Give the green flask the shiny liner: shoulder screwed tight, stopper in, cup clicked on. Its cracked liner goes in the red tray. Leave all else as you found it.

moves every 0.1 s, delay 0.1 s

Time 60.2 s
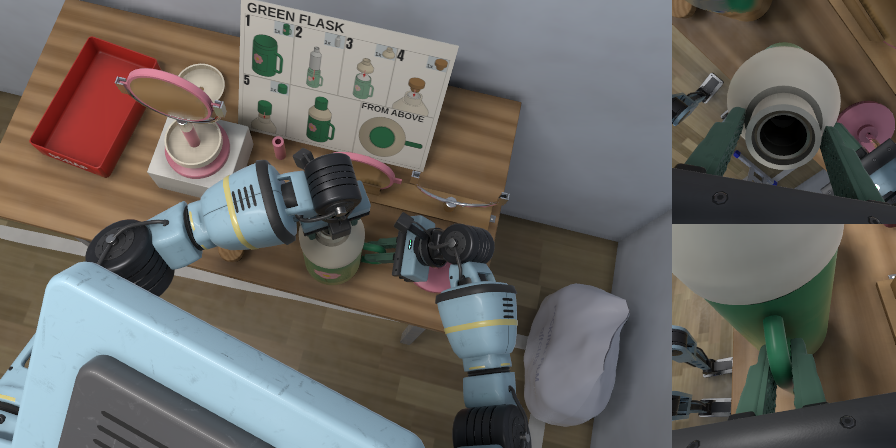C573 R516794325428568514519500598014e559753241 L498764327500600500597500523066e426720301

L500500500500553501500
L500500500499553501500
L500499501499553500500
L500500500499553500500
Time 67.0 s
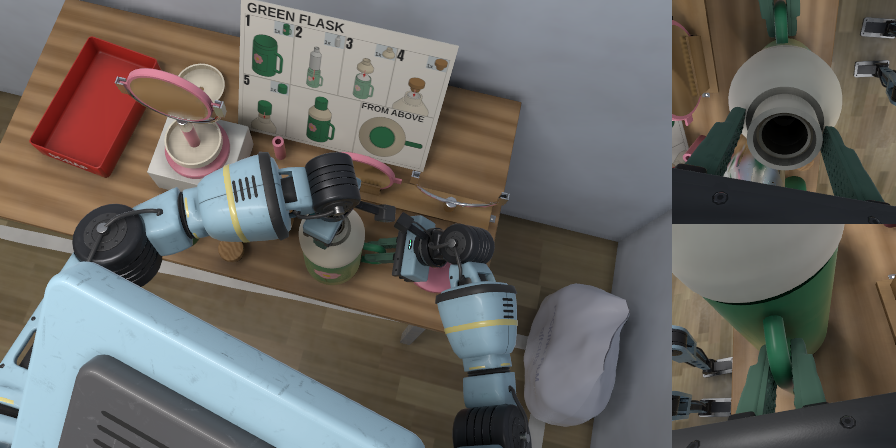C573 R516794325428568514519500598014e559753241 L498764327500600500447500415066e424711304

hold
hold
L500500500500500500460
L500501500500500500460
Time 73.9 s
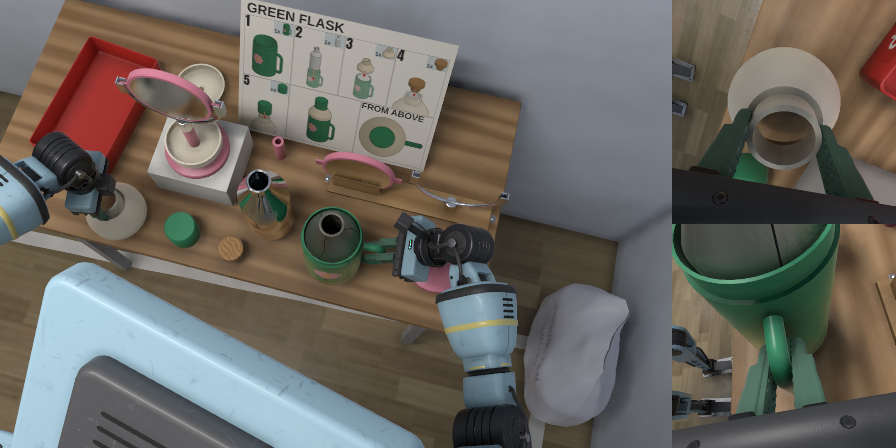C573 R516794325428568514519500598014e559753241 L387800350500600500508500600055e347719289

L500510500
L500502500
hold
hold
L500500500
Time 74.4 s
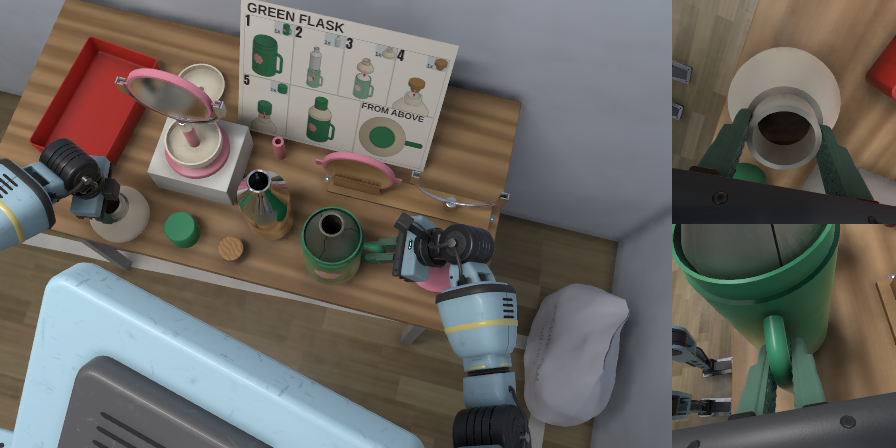C573 R516794325428568514519500598014e559753241 L387803350500600500508500600055e348720289

L500502500
L500503500
L500504500
L500505500
L500505500
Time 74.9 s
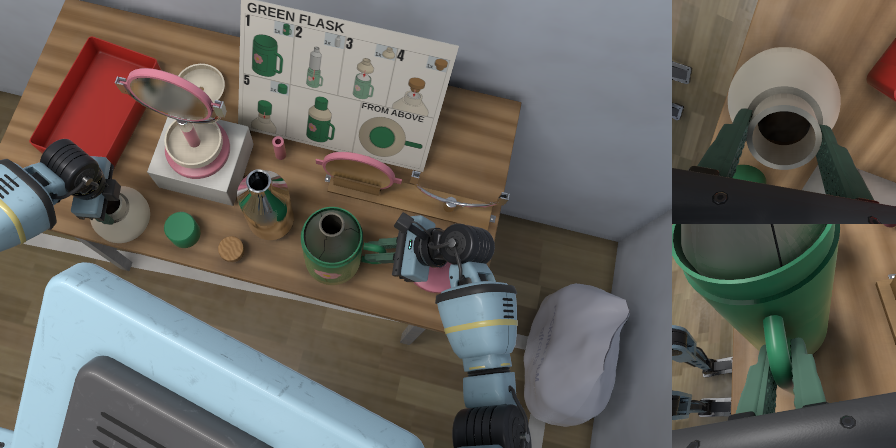C573 R516794325428568514519500598014e559753241 L387804350500600500507500600055e348721290

L500504500
R500500500 L500500500
hold
hold
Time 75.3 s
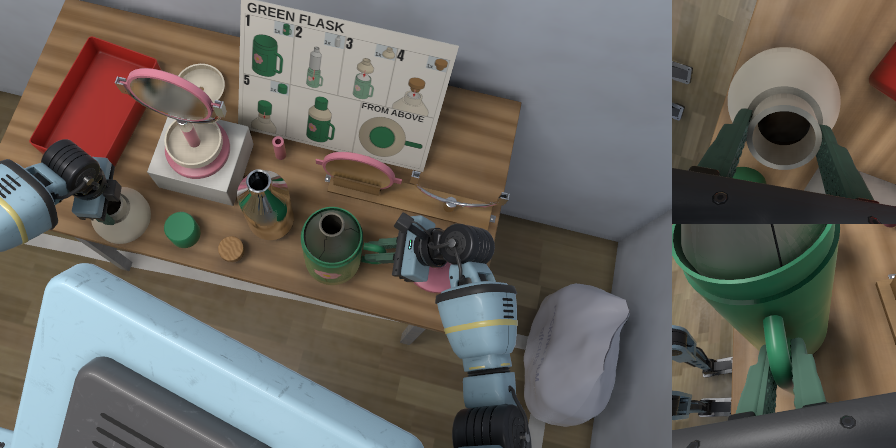C573 R516794325428568514519500598014e559753241 L387805350500600500508500600055e349721290

hold
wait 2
L500500500500500500519
hold
hold
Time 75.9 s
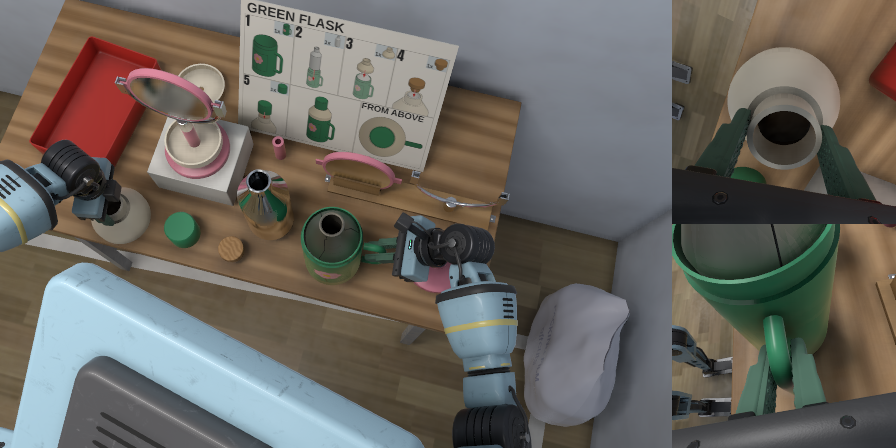C573 R516794325428568514519500598014e559753241 L387805350500600500507500600065e349721290

hold
hold
hold
L500490500
L501478500500501499500
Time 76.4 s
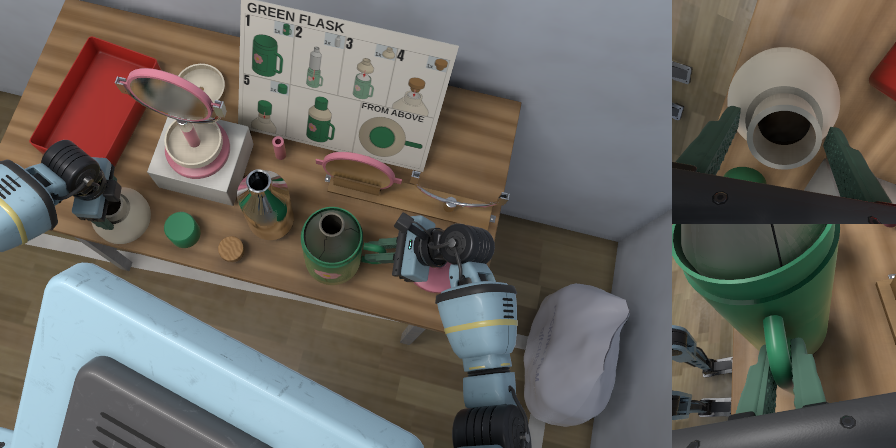C573 R516794325428568514519500598014e559753241 L387803350500600500507500600074e348720289

L505470499501505499500
L511467498502509498500
L523467494503516497500
L534468491504522495500
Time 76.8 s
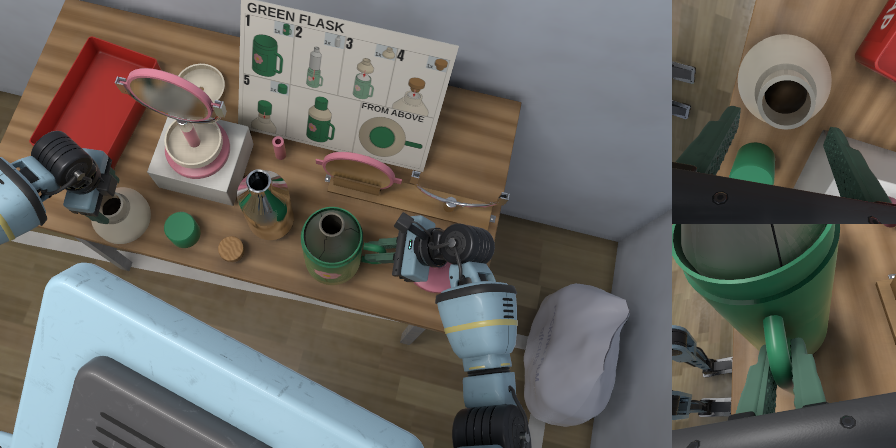C573 R516794325428568514519500598014e559753241 L392790349503600503521496598074e344715288

L544471489505528495500
L548475489507531495492
L552479488509535495500
L553480487511537495500e508496508
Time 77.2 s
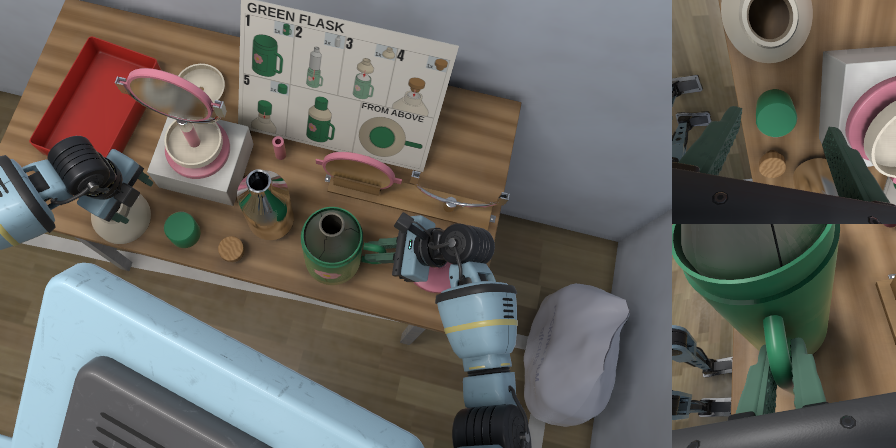C573 R516794325428568514519500598014e559753241 L412778343514599510562483577066e345713290

L554481487512538496500
L553483487514539496500
L554484487516540497500
L553485487518539498500
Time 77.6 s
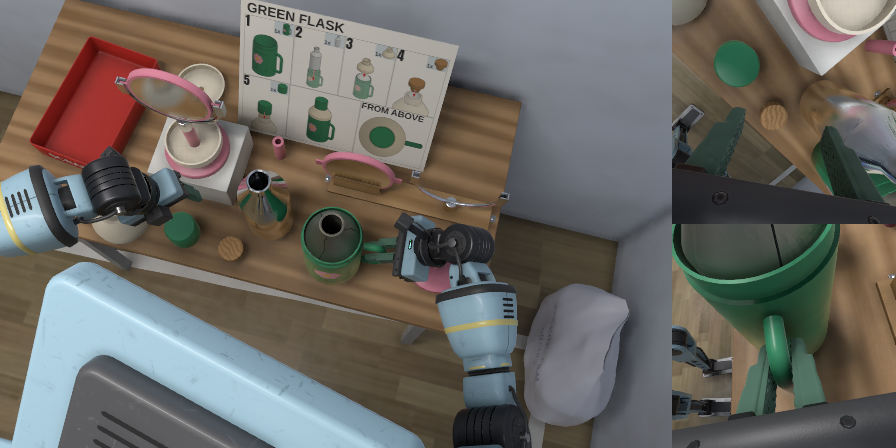C573 R516794325428568514519500598014e559753241 L433771338526595518590469532066e349713293

L554485487519537499500e521499513
L553485487520536500500
L554485486521535501500
L554486486521532502500
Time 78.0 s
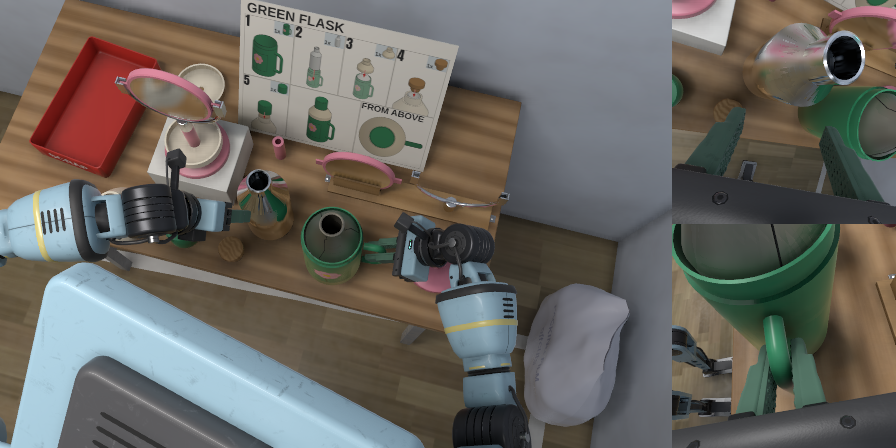C573 R516794325428568514519500598014e559753241 L456765332539588527590469470066e358713298

L553485486520529503500e534496515
L553485486519526503500e537493515
L550485487517522502500e538494513
L545487488514517502500e536496510
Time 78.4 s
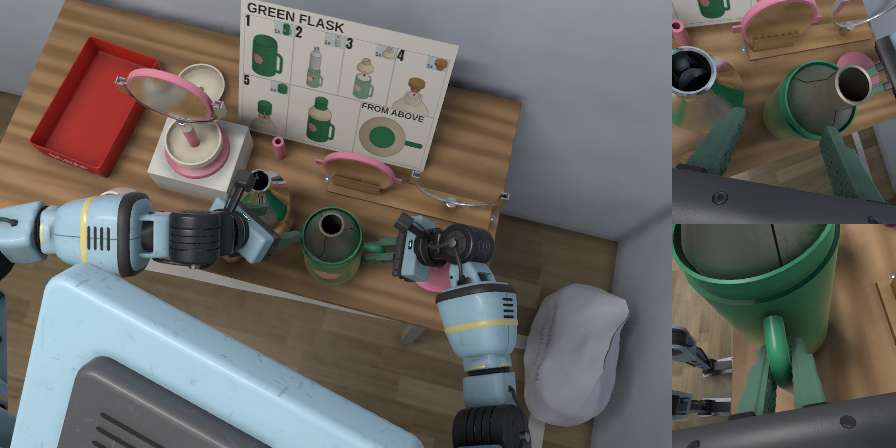C573 R516794325428568514519500598014e559753241 L482757326550580534566490426066e377711306

L534490491510511502500e529496506
L523493494506507501500e520497504
L511497497503504500500e509499502
L502500499
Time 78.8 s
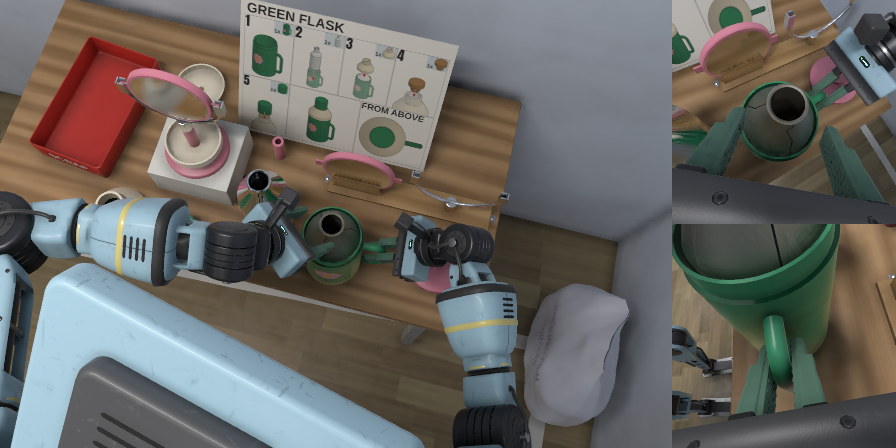C573 R516794325428568514519500598014e559753241 L493754323553577536556500417066e386710308

hold
hold
L505507503
L509513506
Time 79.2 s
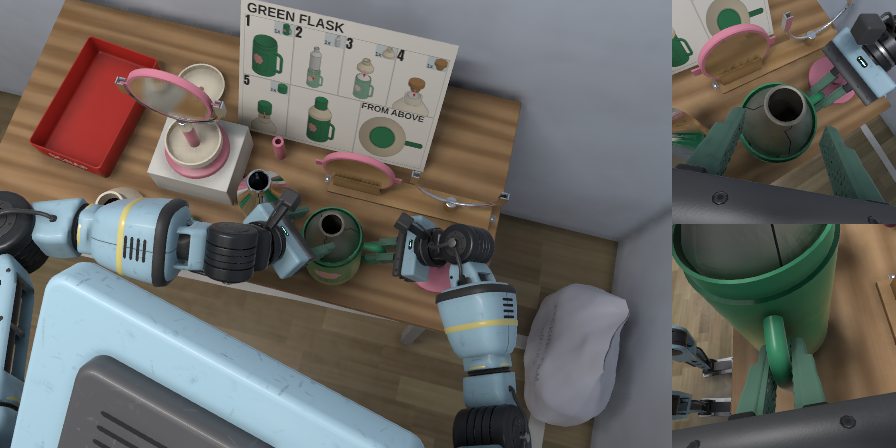C573 R516794325428568514519500598014e559753241 L493754323553576536556500417066e386710308

L511518507
L512519508
L513519508
L512517509
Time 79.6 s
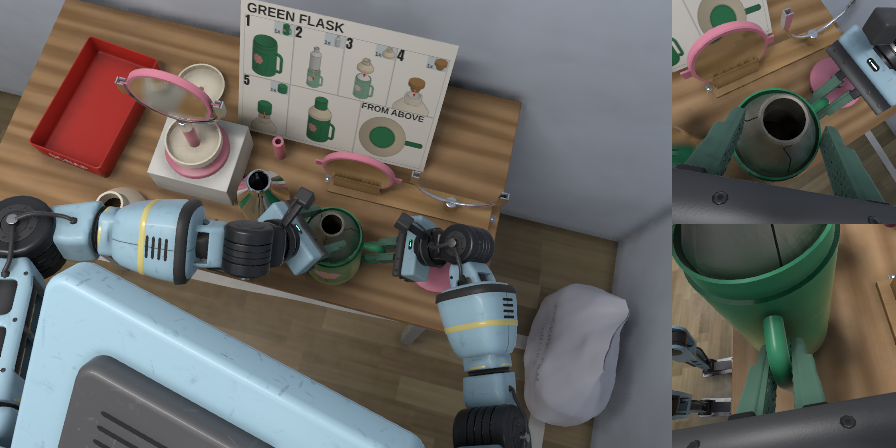C573 R516794325428568514519500598014e559753241 L498762326553577536557500418066e391714308

L509514507
L507510505
L504505503
hold
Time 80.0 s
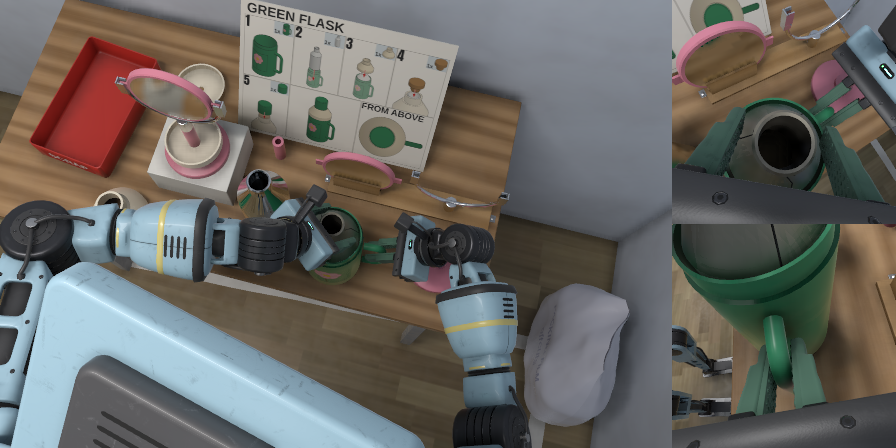C573 R516794325428568514519500598014e559753241 L502768329553577536557500418066e395717307

hold
L499500500500500500460
L499500500500500500460
L500500500500500500460
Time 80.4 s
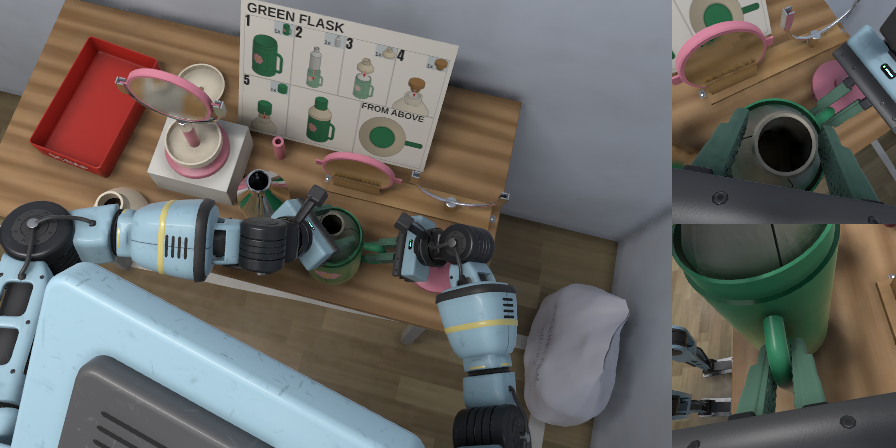C573 R516794325428568514519500598014e559753241 L502768329553577536557500418053e396718307

L500500500500500500460
L500501500500500500490
L500501500500500501490
L500501500500500501490
hold
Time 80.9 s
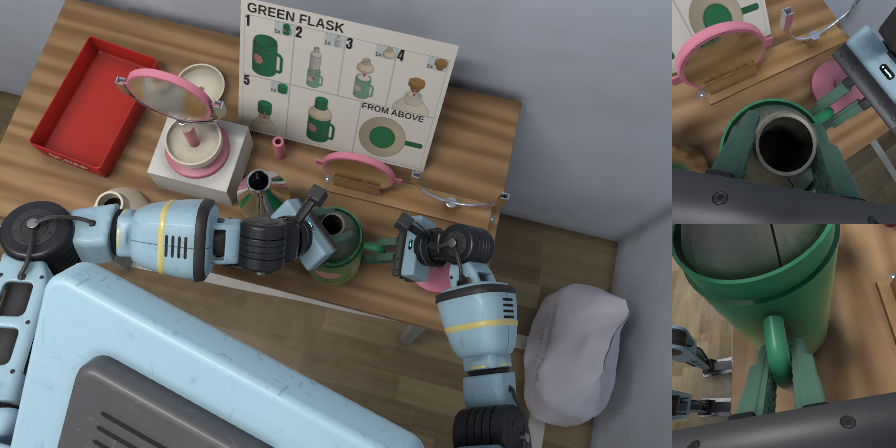C573 R516794325428568514519500598014e559753241 L502768329553576536556499417042e396718307

hold
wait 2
L500492500e501492502
L500482500e500486503
L501466501e500480504
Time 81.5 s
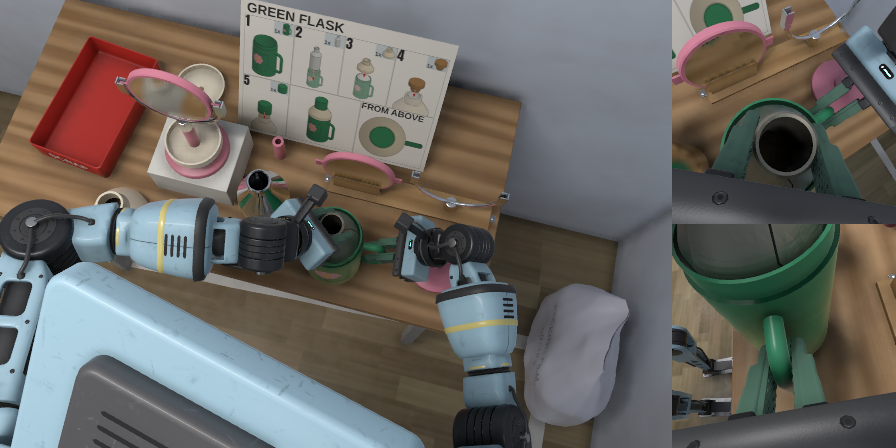C573 R516794325428568514519500598014e559753241 L502766329553577536557500418043e396717308

L501457500e499477505
L501450500501499499500e499473505
L500448500e499472504
L500445500e500471502
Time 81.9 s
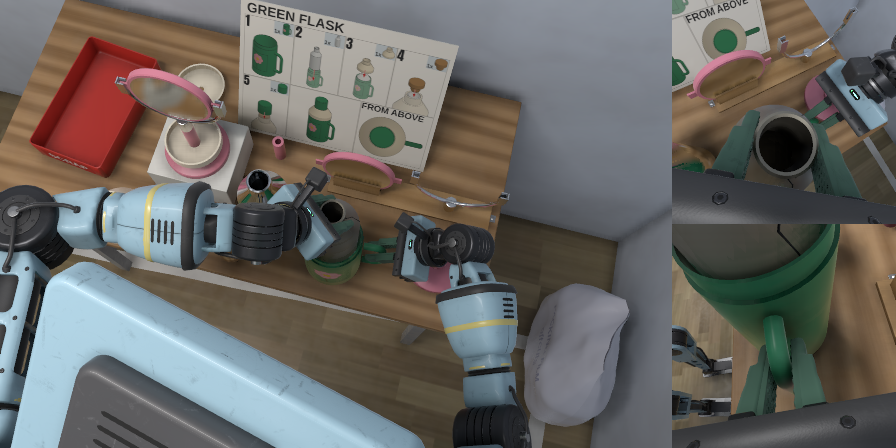C573 R516794325428568514519500598014e559753241 L502744329553577537557500418042e395704310

L500447500e501472501
L500450500e502473501
L497454501500499499500e500475500
L488457503500497499500e492477499
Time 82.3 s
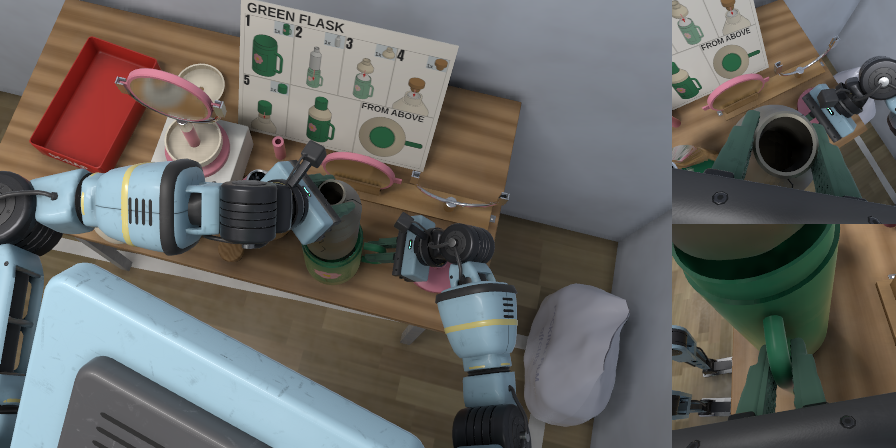C573 R516794325428568514519500598014e559753241 L501723329553577537557500418042e396692310

L477460505500496500500
L464468507500495500500
L456472509500494499500
L449478511500493499500
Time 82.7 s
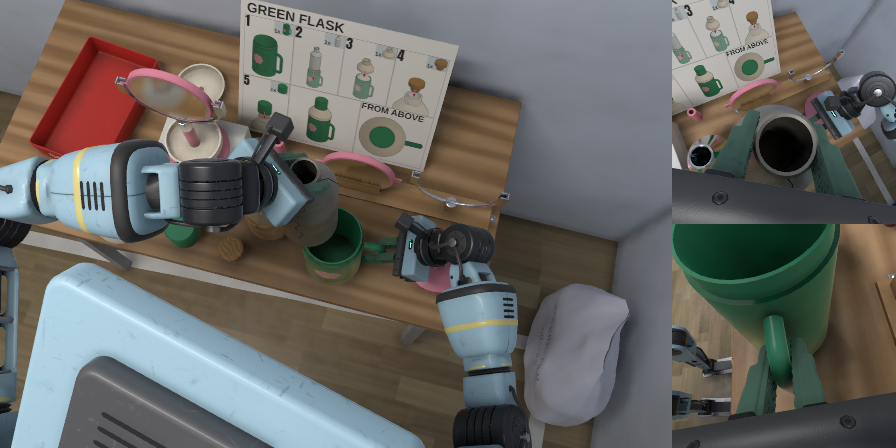C573 R516794325428568514519500598014e559753241 L490709331550577540562500422042e389686309

L446484512500492500500
L446491513500492500500
L446497514500492500500e456501485
L445502515500491500500e457503482
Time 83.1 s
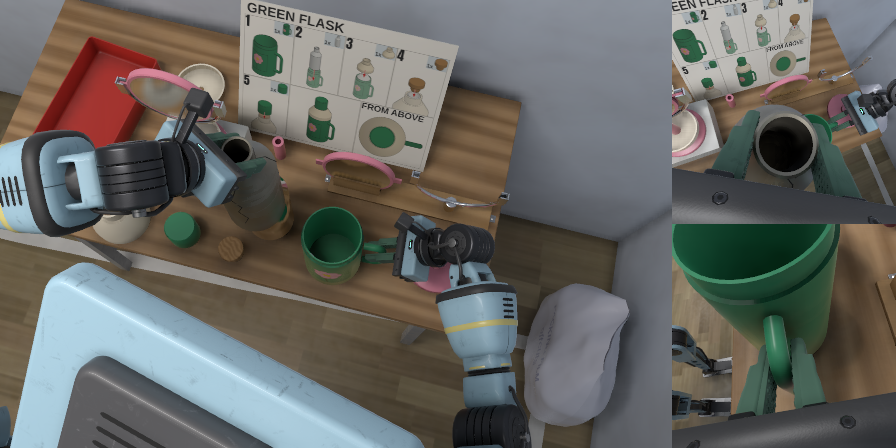C573 R516794325428568514519500598014e559753241 L467703336546576545571500429042e370684305

L444505516500490500500e459506481
L446509516500490500500e462508480
L448513517500491501500e465510479
L448513518500490500500e467509477
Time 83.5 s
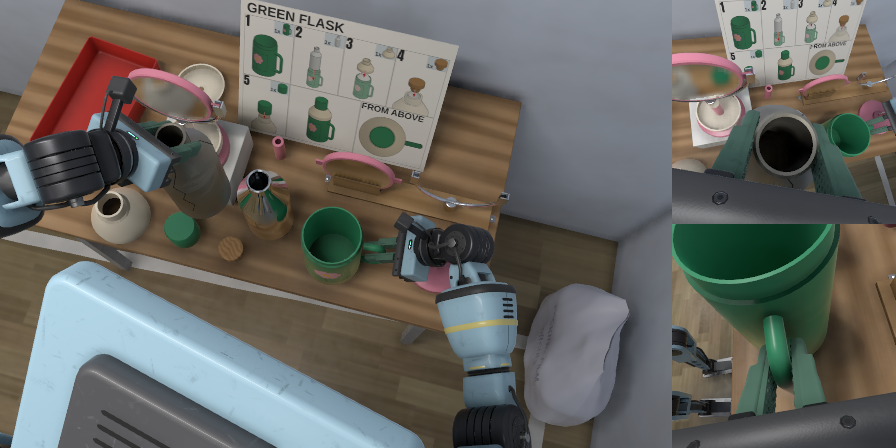C573 R516794325428568514519500598014e559753241 L443707343539577551580500440043e352687297

L449516519500490500500e471509477
L449520519500490500500
L450520520500490500500
L451522521499490501500
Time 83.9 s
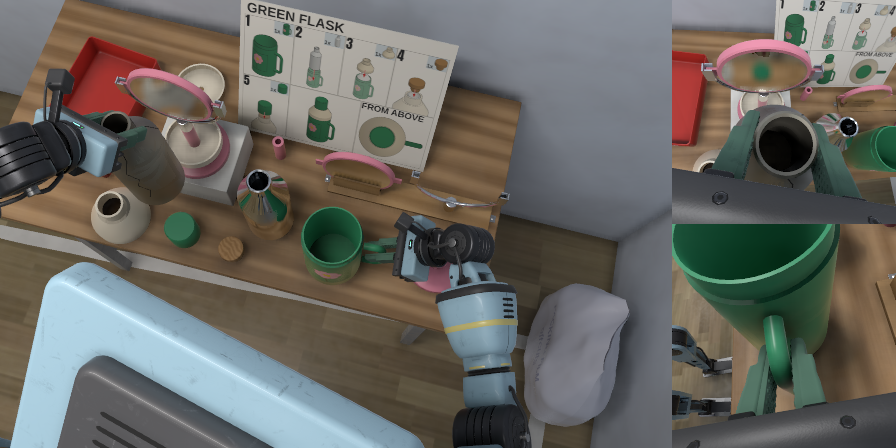C573 R516794325428568514519500598014e559753241 L421714352531576557588500453043e339691287

L453523522500491501500
L455523524500491500500
L456524525500491500500
L458524528500492500500
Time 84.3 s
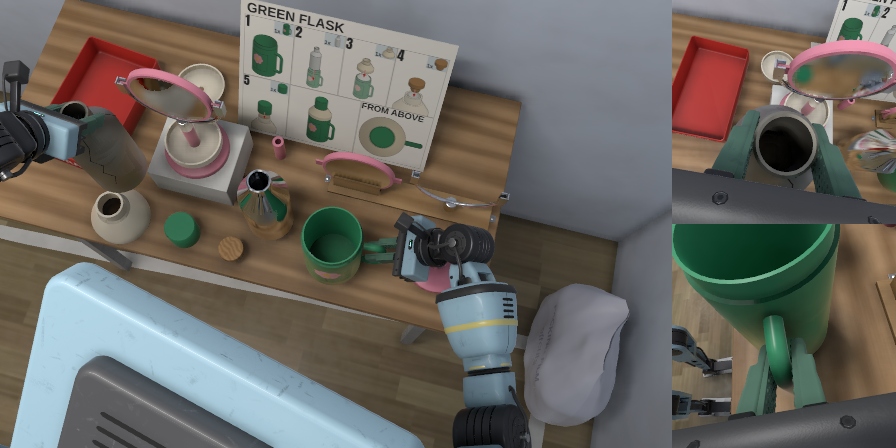C573 R516794325428568514519500598014e559753241 L398726364521576561594500467043e331696278

L461525532500492501500e500503500
L467523536500492501500
L472521540500493500500
L480519542500495500500
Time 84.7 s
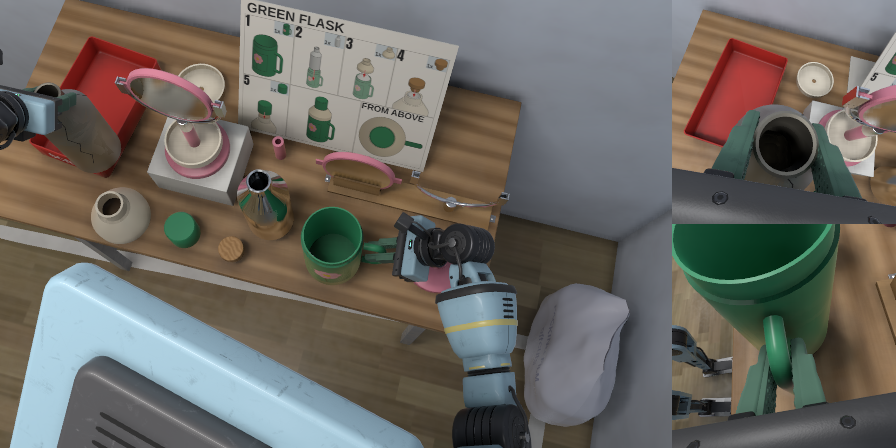C573 R516794325428568514519500598014e559753241 L384736377515576563597500477043e332698279

L486517541500495500500
L492512533
L497506521500498500500
L500501510
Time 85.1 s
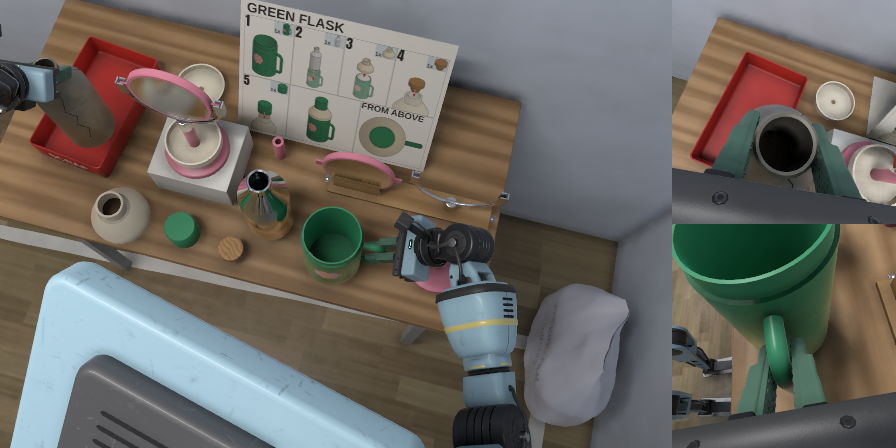C573 R516794325428568514519500598014e559753241 L378743393511577563598500483043e340701287

L501499503
hold
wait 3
L501498500
hold
